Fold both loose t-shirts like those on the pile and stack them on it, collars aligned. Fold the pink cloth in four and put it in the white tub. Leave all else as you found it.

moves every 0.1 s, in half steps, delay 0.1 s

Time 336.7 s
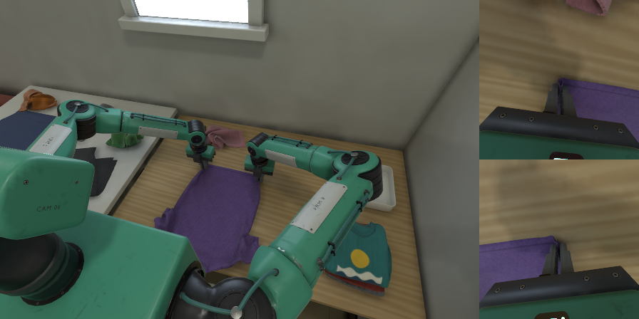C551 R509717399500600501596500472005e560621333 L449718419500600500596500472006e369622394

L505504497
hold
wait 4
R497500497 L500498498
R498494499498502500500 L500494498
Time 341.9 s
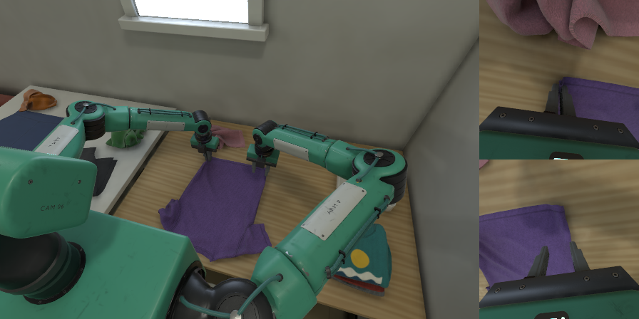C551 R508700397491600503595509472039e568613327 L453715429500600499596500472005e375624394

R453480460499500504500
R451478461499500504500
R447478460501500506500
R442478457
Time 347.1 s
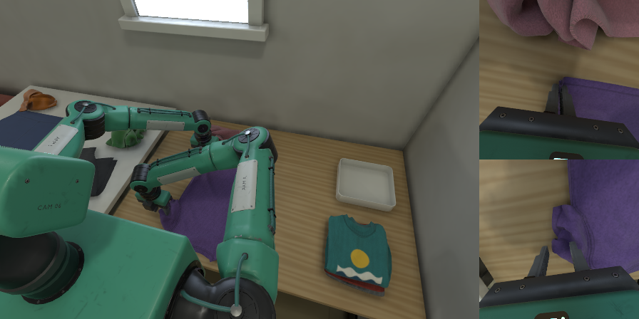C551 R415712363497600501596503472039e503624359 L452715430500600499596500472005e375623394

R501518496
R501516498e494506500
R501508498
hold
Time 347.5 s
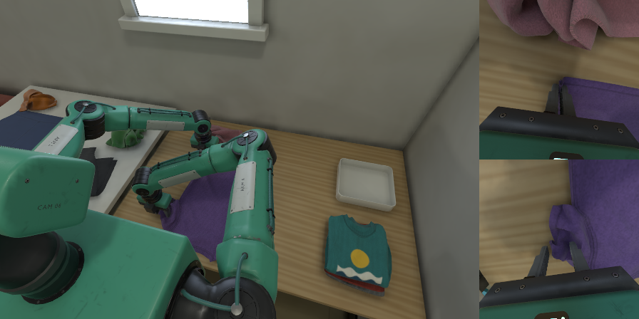C551 R415715363497600501596503472039e502626359 L452715430500600499596500472005e375623394

hold
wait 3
R502498500
hold
hold
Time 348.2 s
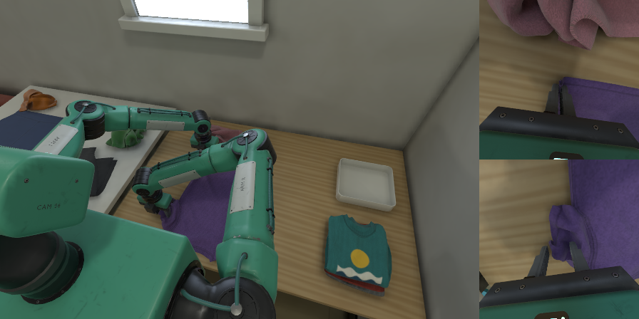C551 R415716363497600501596503472039e502626359 L452715430500600499596500472005e375623394

hold
R501500498
R501502498
R501504498
R501504498
R500504498
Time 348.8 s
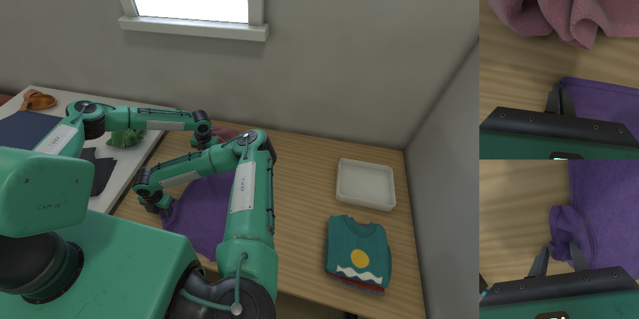C551 R415716363497600501596503472039e503626359 L452715430500600499596500472005e375623394

R500504498
R501506498
R501506498
R501506498500500500494
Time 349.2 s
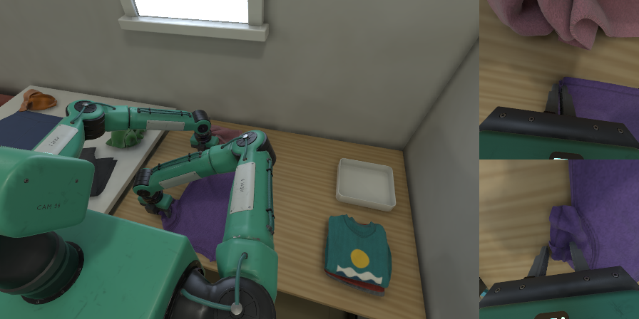C551 R415717363497600501596503472039e502627359 L452715430500600499596500472005e375623394

R503506497
R505504497500500502495
R507504496
R507504496500500502495
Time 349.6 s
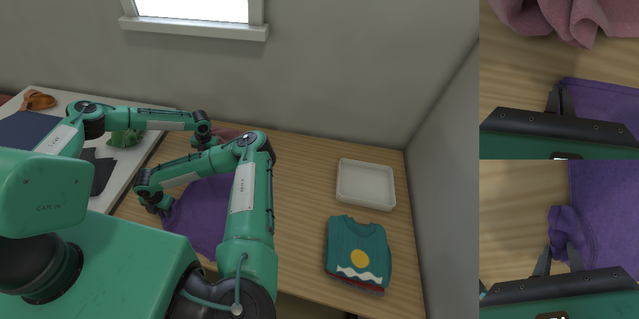C551 R415717363497600501596503472028e502627359 L452715430500600499596500472005e375623394

R507504496
R507504496500500500496
R507504496
R507504496500500500495
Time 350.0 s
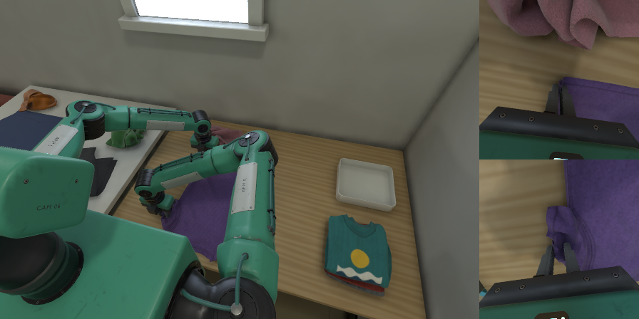C551 R417717363497600501596503472018e504627358 L452715430500600499596500472005e375623394

R509504496
R509504496500500502493
R511504495500500500493
R509504496
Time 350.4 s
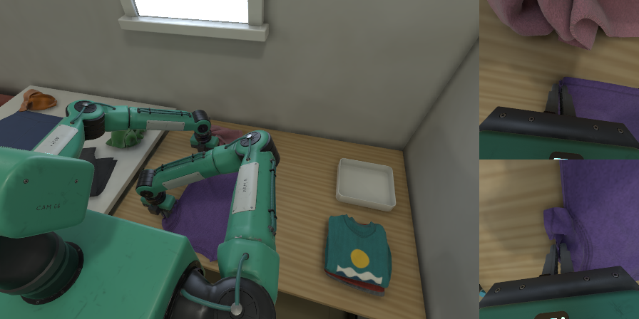C551 R418717362497600501596503472005e505627358 L452715430500600499596500472005e375623394

hold
hold
R503504497500500500490
hold
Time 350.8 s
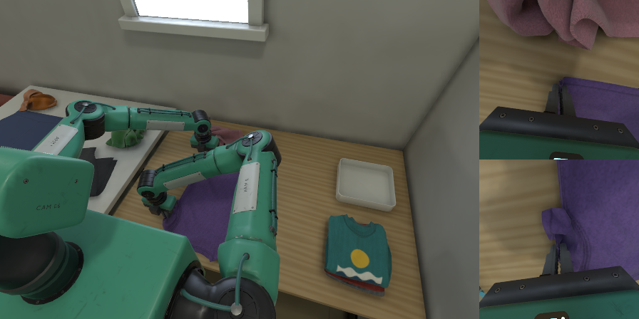C551 R419717362497600501596503472005e506627358 L452715430500600499596500472005e375623394

hold
R505492497501500504500 L501494498501500504500
R509480496501500506500 L503488497503500505500
R513470495502500508500 L505486497504500507500
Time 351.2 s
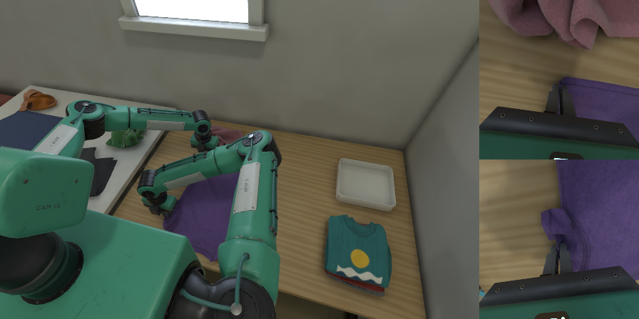C551 R419717362496600501596504472004e507627358 L452715430499600499596501472005e375623394

R513466493502500508500 L505486497502500510500
R513466493502500510500 L505486497502500510500
R515466492504500509500 L507486496502500510500
R518468491504500509500 L507486496505500511500
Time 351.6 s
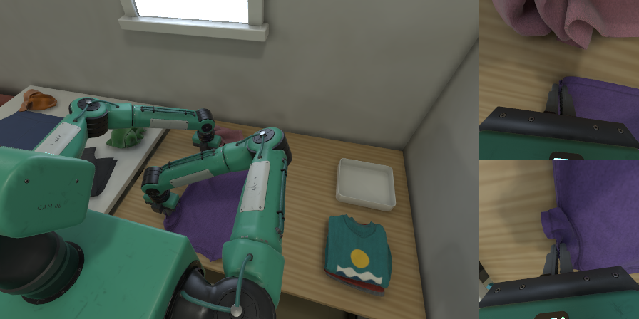C551 R421710361490599503596510472004e514624357 L453712429493600501596507472005e379621395

R522468490502500510500 L507486496505500511500
R524468490503500512500e548484488 L509486496503500512500
R526470489503500512500e552486485 L511488495503500514500
R528472489503500512500e555492482 L513488493503502514500
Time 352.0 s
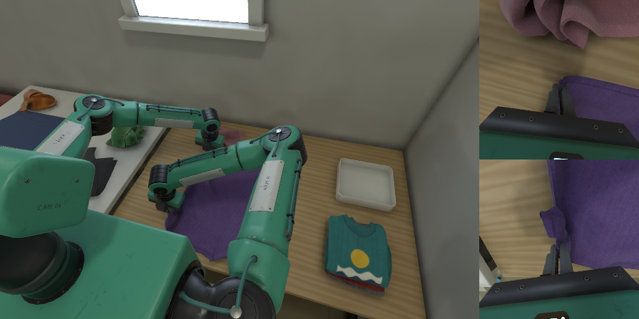C551 R426703359483598506595518473004e523620355 L455710429485599504595516473005e384618394

R532474488503500514500e560496477 L511488495505500513500
R532478488503500514500e560498475 L511490495505500513500
R533480485503500514500e563496472 L515490494503500514500
R535484485503500514500 L513494493503500514500
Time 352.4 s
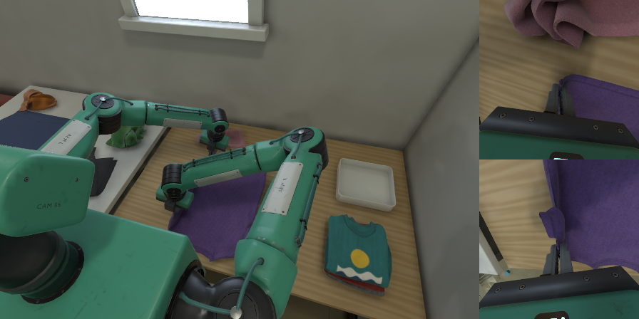C551 R432698357474596508592528473004e535618351 L458708428475597507593526473005e392617393

R537486484503500514500 L513492495505500513500
R535492485503500514500 L513494495506500515500
R535498485503500514500 L513496495504500516500
R536502487503500514500 L513498495503500514500
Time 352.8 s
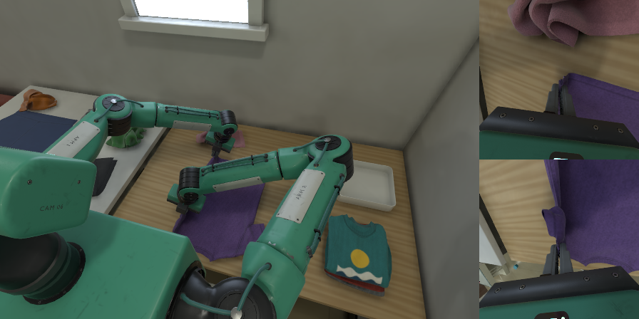C551 R440695354464593511589538474004e549619343 L461707427465593510589536474005e401617391

R534504487503500514500 L513498495505500513500
R531508486503500512500e551510456 L511500495505500513500
R530514486503500512500e543510458 L511502493503500514500
R526516489503500512500 L511504495503500512500
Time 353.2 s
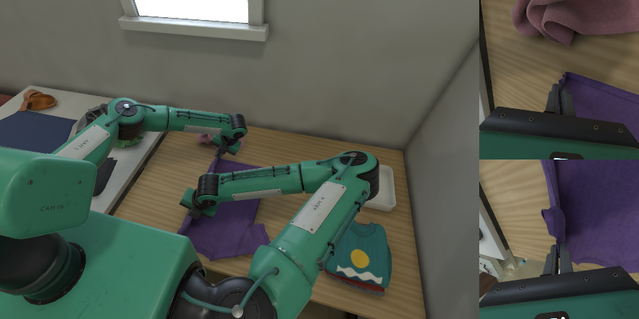C551 R448697352455588513585547475004e561622333 L464707426456589513585546475005e409619388

R524518490503500512500 L509504496505502511500
R522522490503500512500 L507504496505502511500
R520524491503500512500 L505504495503500512500
R516524492503500512500 L505506497503500512500
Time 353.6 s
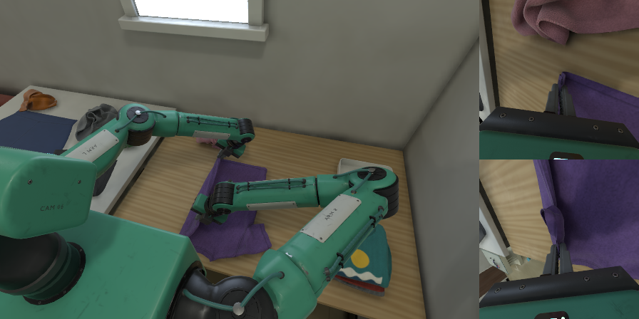C551 R454701350448584515581554477004e569626324 L466708426448584516581554476005e417622384

R515524494504500509500 L503508497505500511500
R511526495502502510500 L503508497504500509500
R509526496502500508500 L503506497502500508500
R507526494502500508500 L501506498501500506500
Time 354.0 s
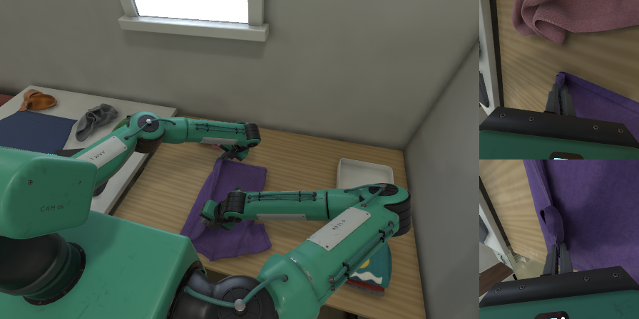C551 R458706348441579517576561478004e574631316 L468710425441579517576561478005e424626380

R505524495503500505500 L501506498503500505500
R501514498
R500504498500500502500
hold
